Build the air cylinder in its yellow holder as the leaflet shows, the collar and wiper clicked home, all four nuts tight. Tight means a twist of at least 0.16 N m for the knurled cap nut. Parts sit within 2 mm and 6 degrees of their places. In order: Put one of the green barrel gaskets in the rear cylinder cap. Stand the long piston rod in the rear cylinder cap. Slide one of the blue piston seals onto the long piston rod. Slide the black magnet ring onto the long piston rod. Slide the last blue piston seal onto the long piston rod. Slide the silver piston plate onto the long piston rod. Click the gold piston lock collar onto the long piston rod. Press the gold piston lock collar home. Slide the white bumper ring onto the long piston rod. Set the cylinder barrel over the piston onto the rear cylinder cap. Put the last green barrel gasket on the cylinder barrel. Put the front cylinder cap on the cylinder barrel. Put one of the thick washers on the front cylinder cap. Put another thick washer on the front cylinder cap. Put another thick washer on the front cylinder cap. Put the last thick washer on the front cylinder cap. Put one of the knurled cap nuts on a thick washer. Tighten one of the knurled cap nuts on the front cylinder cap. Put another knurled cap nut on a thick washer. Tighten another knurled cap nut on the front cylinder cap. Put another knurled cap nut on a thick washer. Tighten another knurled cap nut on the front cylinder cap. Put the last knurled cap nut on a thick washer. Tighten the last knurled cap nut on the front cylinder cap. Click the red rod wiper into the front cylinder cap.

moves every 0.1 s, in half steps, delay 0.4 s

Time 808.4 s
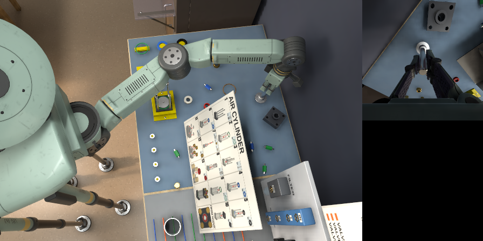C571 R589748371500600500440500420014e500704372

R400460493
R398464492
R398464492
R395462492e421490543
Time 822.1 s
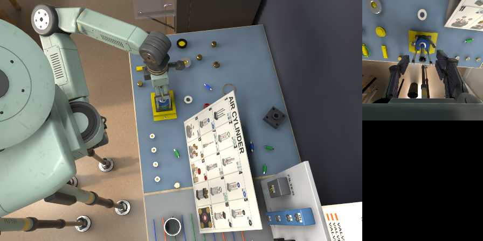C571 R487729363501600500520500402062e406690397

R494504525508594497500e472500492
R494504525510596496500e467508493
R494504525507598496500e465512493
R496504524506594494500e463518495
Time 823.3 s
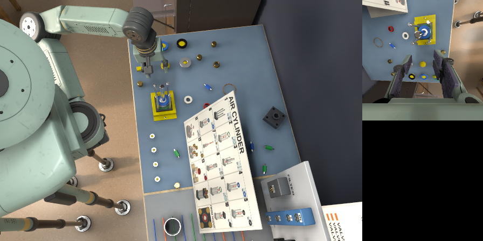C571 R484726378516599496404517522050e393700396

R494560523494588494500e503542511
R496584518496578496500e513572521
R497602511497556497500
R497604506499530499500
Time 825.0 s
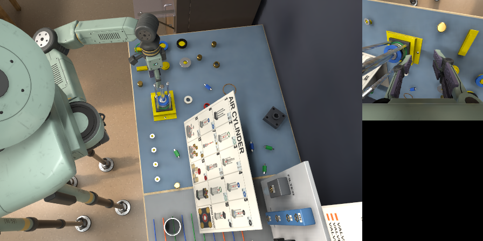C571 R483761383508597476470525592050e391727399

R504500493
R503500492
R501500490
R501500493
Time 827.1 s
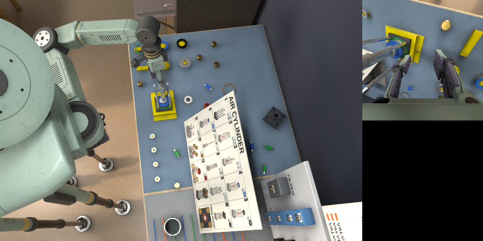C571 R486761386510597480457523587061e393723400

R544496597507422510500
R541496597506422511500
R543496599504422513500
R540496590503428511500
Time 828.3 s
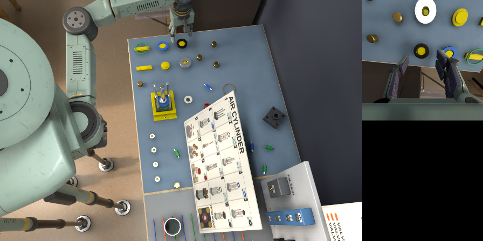C571 R507761437500600499404500472063e423708406

R503542500
R503552500
R501542501501500499477
R500526500
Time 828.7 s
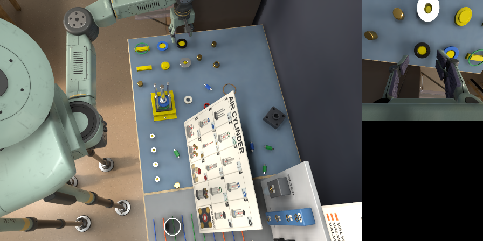C571 R507762437500600500404500472063e422709406

R499512499
hold
hold
hold
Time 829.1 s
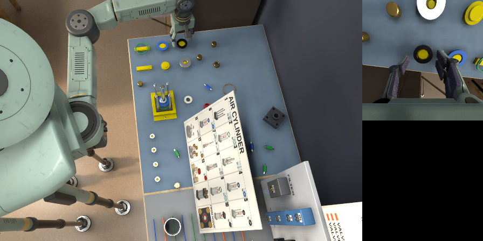C571 R508771437501600500404501472059e422713407

hold
hold
R500488500
R499474496500498500500
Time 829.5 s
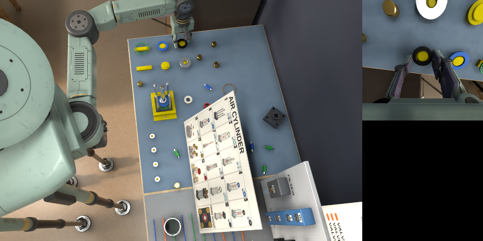C571 R508772437501600500404501472046e422713407

R491454477500486500500
R484440453499472501500
R477432432499458501500
R473436420499450501500
R471440415499446501500
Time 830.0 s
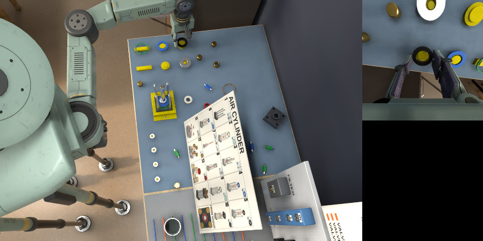C571 R507765434501600500406501466046e421710407

R471440415499446501500
R471440415497448500500e466444472
R470440414497448500500e467448470
R470440411497446500500e473470479
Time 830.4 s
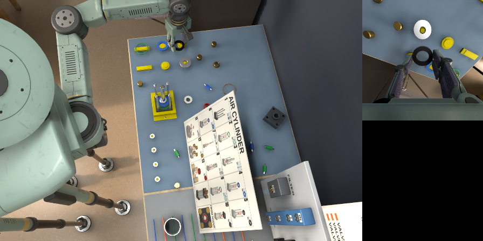C571 R502753419501600501421501438046e413701403

R471440412497444500500e479480485
R473444414497444500500e484488490
R473444411497444503500e491494494
R473448408497446503500e499494496
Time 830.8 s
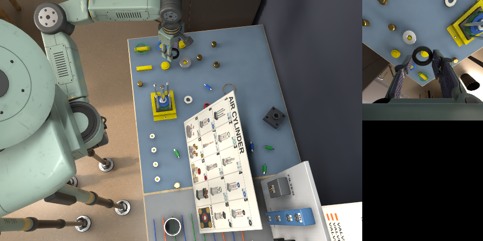C571 R496741401501600501450501413046e406691398

R477452404499446501500e504494499
R483466404497446500500e514494503
R488482407497450500500e521494504
R494502429497464500500e523500506
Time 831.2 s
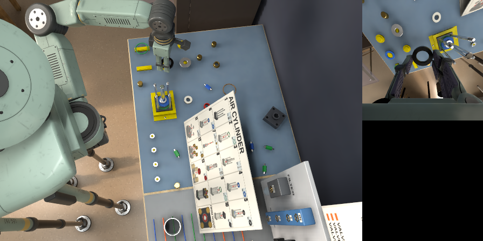C571 R490729383500600501488501401046e403689396

R498516456499478501500e514504506
R500514480
hold
hold
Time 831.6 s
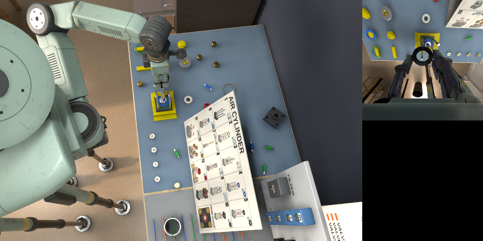C571 R488725365501600501521501402046e406687396

hold
R501502499499504499500
R501508499499508499500
R501524499500508500500
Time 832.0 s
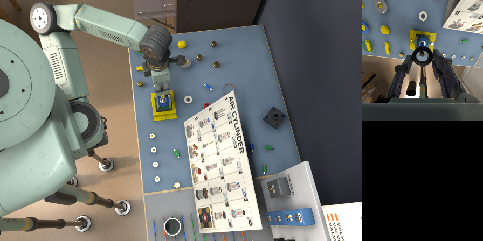C571 R488727362500600500525500403046e407688396

R500538500
R500548500
R500552500
R500562500
R501568501500498500500
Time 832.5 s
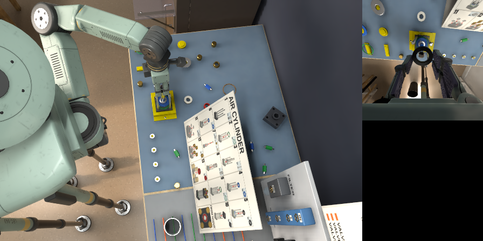C571 R488731362500600500521500402046e408690398

R500566503500494500500
R499556504500490500500
R499542501500492497500
R499530501
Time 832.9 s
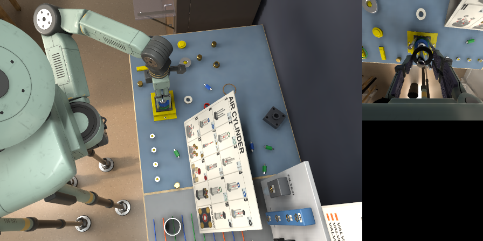C571 R488744362500600500522500402046e407695400

R500518500500498500500
hold
hold
hold
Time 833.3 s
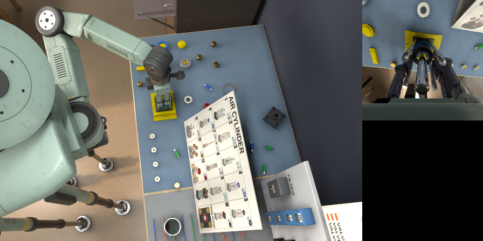C571 R488753362500600500526500404046e406699401

R499500501
R499502501
R499502501500498500500
hold
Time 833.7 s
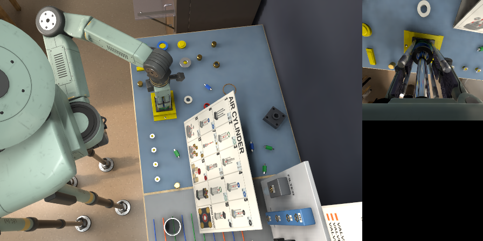C571 R488755362500600500527500404046e406699401

hold
R501500501500500500515
R501500501500500500506
hold
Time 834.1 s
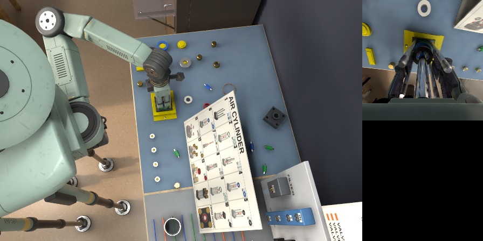C571 R488755363500600500528500404046e406699401

hold
hold
hold
R500474500500508500510
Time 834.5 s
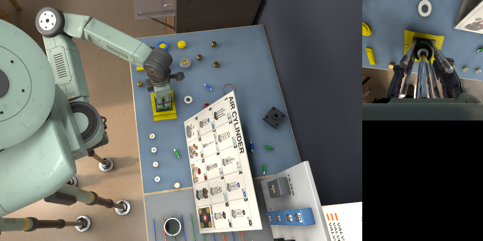C571 R488755363500600500528500404052e406699401

R500446500500514500500
R499422499500512500500
R500406500
R500398500
R500404506500500500503
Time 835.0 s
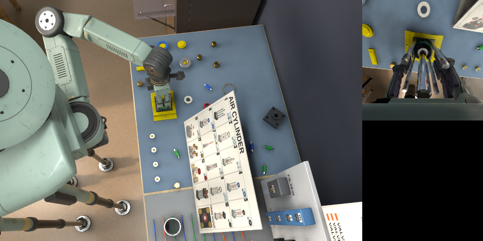C571 R488750363500600500523500403058e406698400

R499434533500498500500
R498466568
R498500596499496501500
R498522607e475520500
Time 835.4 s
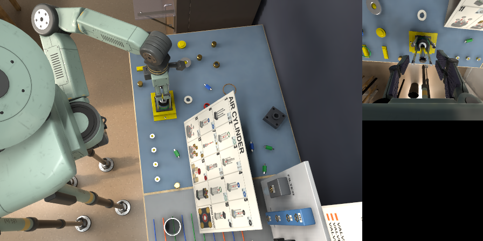C571 R488728364501600500520500402065e406690397

R496532612501496501500e470506493
R495530610e476510496
R496530612503496500500
R498532613
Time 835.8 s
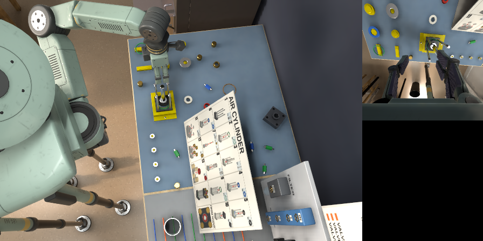C571 R487727381500600499522499403065e402694397

R498534610501496499500e497510503
R495536610e501496499
R496548606503496500500e504508504
R498562593
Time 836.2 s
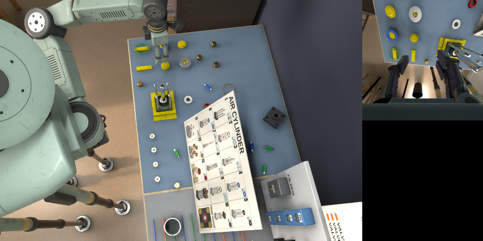C571 R486735407500600499525499403065e400697398

R499584572503498500500
R499598550
R500586523
R500566508
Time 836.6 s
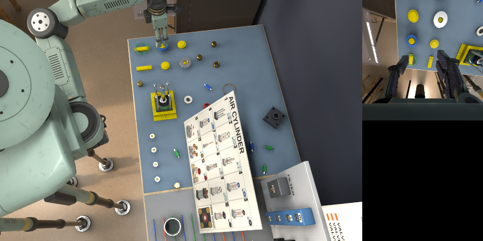C571 R485746427500600499527499404065e401700399

R500534500
hold
R500502500
hold
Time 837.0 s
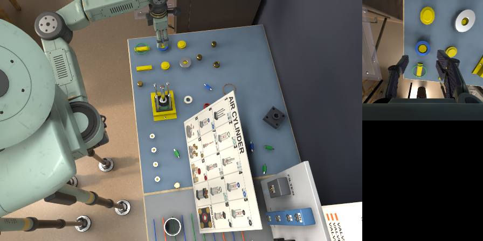C571 R485762432500600500527500404065e401708401

hold
hold
R501520501
R503540500
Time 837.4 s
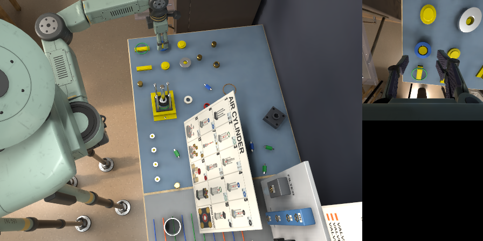C571 R485762432500600500527500404065e400709401

R501548499
R501540499500500500477
R500524500
R500512500
hold
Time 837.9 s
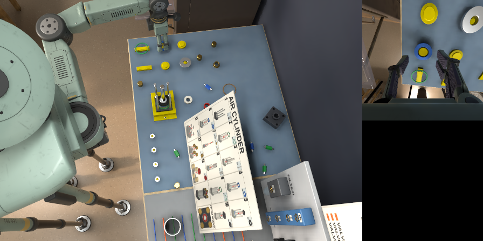C571 R485768432500600500528500404065e400712402

hold
hold
hold
hold
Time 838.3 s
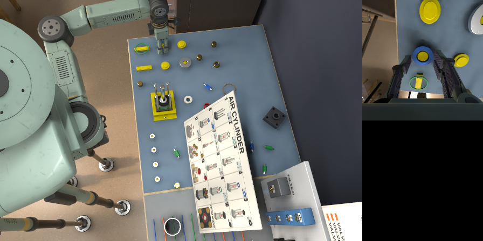C571 R485772432500600500528500404048e400714402

R499500501
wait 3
R500488500
R500472497
R500444489
R500424475
R501420453
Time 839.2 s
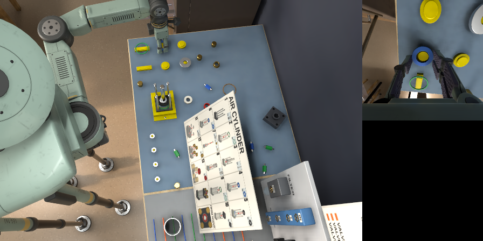C571 R485770432500600500528500404048e400714402

R501430431
R502440415
R504446411
R502448409
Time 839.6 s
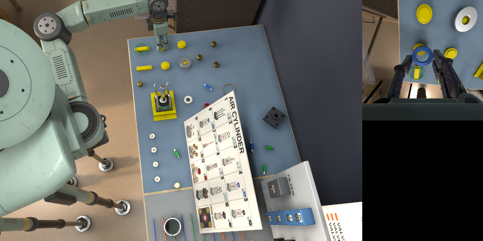C571 R485756425501600501528501404048e399706400

R502450409
R502448409
R502448409
R502448407497502500500
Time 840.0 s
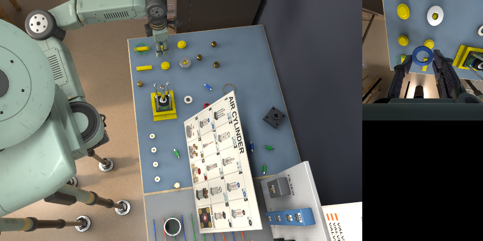C571 R486746409500600501528501404048e397698397

R504450408e516472493
R504448408e527492507
R504450408e533490507
R502456407e538486507
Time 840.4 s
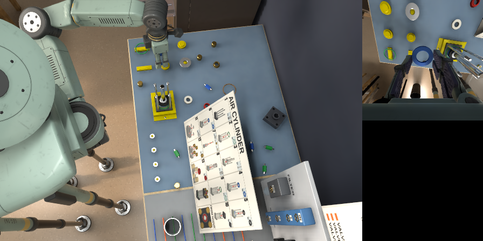C571 R486735390500600501527501404048e398691394

R502470412e542494511
R503500441e531508514
R503526475e514516511
R501524493
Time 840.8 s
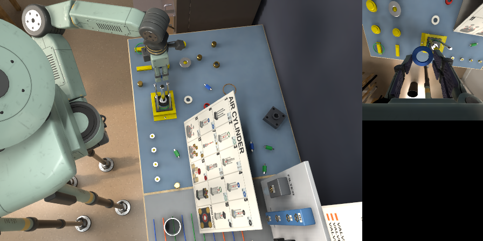C571 R487724368501600501527501404048e403687395

R500512497
hold
R500500500
R501500501500502500500
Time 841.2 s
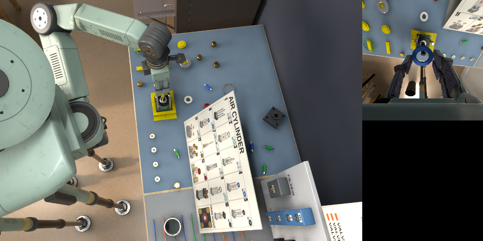C571 R487727363500600500527500404048e407689397

R503502500500508500500
R504508499500512500500
R503522497
R501538499
R500548500500500500500
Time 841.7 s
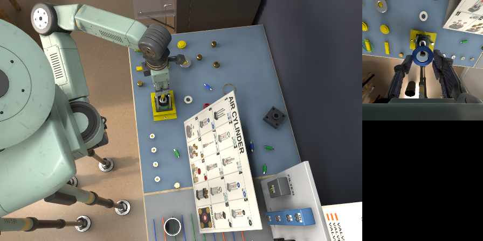C571 R487727363500600500526500403048e408690398

R500552500
R500562500
R500570500
R499564501500496500500
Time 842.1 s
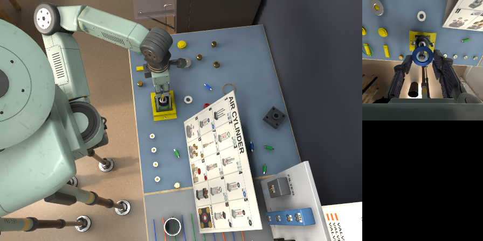C571 R488733362500600500521500402048e408693399

R500554503500492500500
R500542503501492499500
R500532500
R500518500
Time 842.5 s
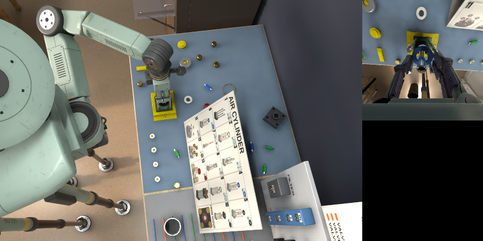C571 R488748362500600500522500402048e407699401

hold
hold
hold
R500500500
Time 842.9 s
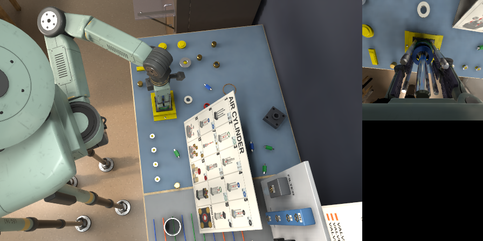C571 R488754363500600500526500403048e407701401

R500502500500498500500
hold
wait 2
R499498499
hold
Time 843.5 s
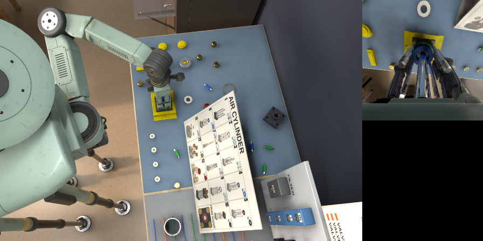C571 R488755363500600500526500404048e407701401

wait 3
R500498500499498501514
R500498500500498500505
R500500500500500500500
hold
hold
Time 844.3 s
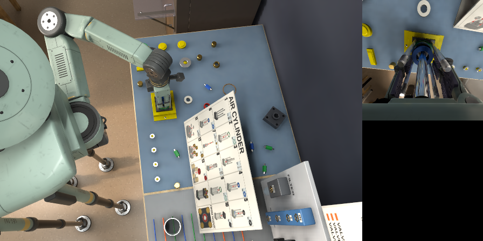C571 R488755363500600500526500404048e406701401

hold
R500476500500508500509
R500448500500514500500
R499420501500512500500
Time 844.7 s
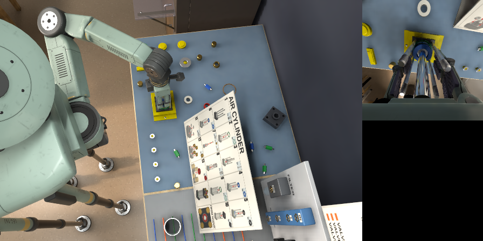C571 R488755363500600500527500404053e406701401

R500406500
R500398500
R497406503500502500488
R477436517504516501500
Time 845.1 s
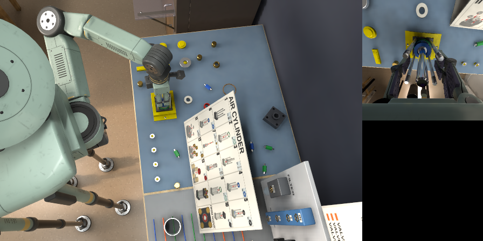C571 R487743363500600500520500402062e407698400

R452466534507530501500e455508489
R434488547510544501500e418506472
R428494553511548500500e398496455
R428496550511548500500e395498447
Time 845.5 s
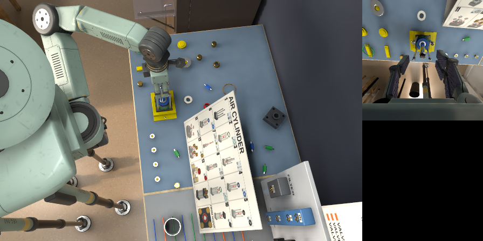C571 R486727364500600501515501401058e406691398

R437496544510542499500e411504448
R453500533508532500500e433504456
R468498524506522500500e453496462
R485498513503512500500e476494476
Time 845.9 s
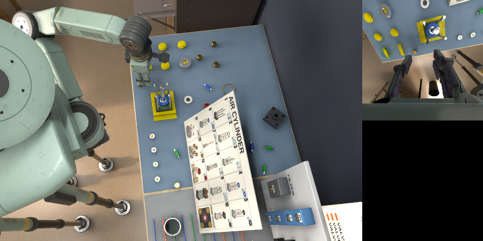C571 R470725375503600509479509403050e387692390

hold
hold
hold
B500500499
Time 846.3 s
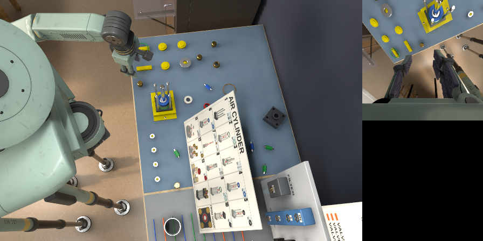C571 R464724379505599512466513407050e376693382

B499496491
B497489475
R500500497 B495481457
B493475443
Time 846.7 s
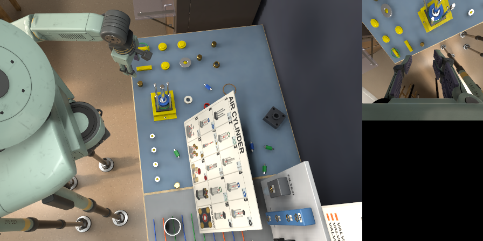C571 R464724379505599512466513407050e376693382

B492473437
B492474438
B493478446
B495483459
